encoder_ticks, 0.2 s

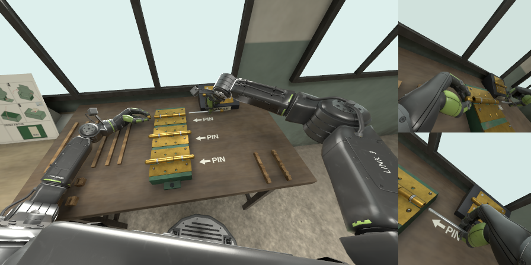R joints 87 14 -92 75 60 -61 55, 608 20 881, -1 3 -100, 96 26 0, 3, tips 15 38 124, 23 55 126, 7 56 125, -10 43 56, -22 41 51. L joints 8 48 -1 87 114 -41 11, 533 318 876, 25 -93 -26, -97 -26 -1, 8, tips 15 -34 124, 24 -56 125, 6 -57 125, -10 -43 56, -22 -42 51. Torso joints 353. Base. Head 7 50. Camera 99 11 1318, 64 7 -77, 12 -99 0
3041,2207,998,2902,2728,1356,2673,3,15,38,124,23,55,126,7,56,125,-10,43,56,-22,41,51,2135,2593,2032,3040,3349,1579,2173,8,15,-34,124,24,-56,125,6,-57,125,-10,-43,56,-22,-42,51,353,0,0,2048,2125,2616

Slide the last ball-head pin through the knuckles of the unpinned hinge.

3040,2183,991,2883,2716,1346,2681,0,18,49,121,22,49,123,6,52,123,-10,42,56,-21,41,52,2134,2593,2032,3040,3349,1579,2173,0,16,-45,121,22,-49,123,6,-53,123,-11,-43,56,-21,-41,52,353,0,0,2048,2125,2616
